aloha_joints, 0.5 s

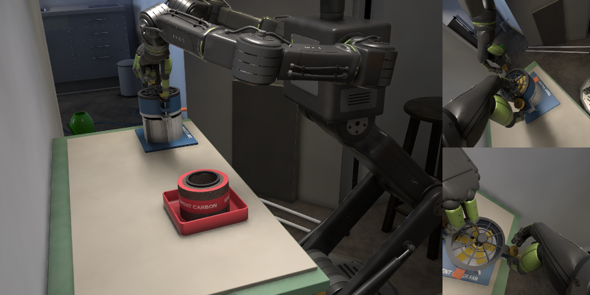R joints 113 57 -94 117 74 -84 68, 479 -232 171, -1 0 -100, 99 -13 -1, 32, tips 15 23 124, 24 70 125, 7 71 125, -10 42 60, -22 40 55. L joints 100 15 -83 77 115 -69 -29, 476 -72 171, 0 0 -100, 3 100 0, 31, tips 16 -23 124, 24 -69 125, 6 -70 125, -10 -40 60, -22 -40 54. Torso joints 334. Base. Camera 672 1103 486, -26 -89 -38, -95 30 -4
[1.742, 0.258, -1.447, 1.347, 2.003, -1.197, -0.513, 0.33, 0.016, -0.023, 0.124, 0.024, -0.069, 0.125, 0.006, -0.070, 0.125, -0.010, -0.040, 0.060, -0.022, -0.040, 0.054, 1.969, 0.998, -1.644, 2.044, 1.295, -1.461, 1.181, 0.33, 0.015, 0.023, 0.124, 0.024, 0.070, 0.125, 0.007, 0.071, 0.125, -0.010, 0.042, 0.060, -0.022, 0.040, 0.055, 0.334, 0.000, 0.000, 0.000]

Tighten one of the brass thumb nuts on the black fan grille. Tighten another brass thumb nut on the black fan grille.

[2.046, 0.280, -1.774, 1.689, 1.563, -0.968, 0.820, 0.32, 0.016, -0.023, 0.124, 0.024, -0.069, 0.125, 0.006, -0.070, 0.125, -0.010, -0.040, 0.065, -0.021, -0.040, 0.059, 1.826, 1.100, -1.514, 1.818, 1.796, -1.180, -0.046, 0.32, 0.015, 0.024, 0.124, 0.024, 0.070, 0.125, 0.007, 0.070, 0.125, -0.010, 0.040, 0.065, -0.021, 0.039, 0.060, 0.334, 0.000, 0.000, 0.000]
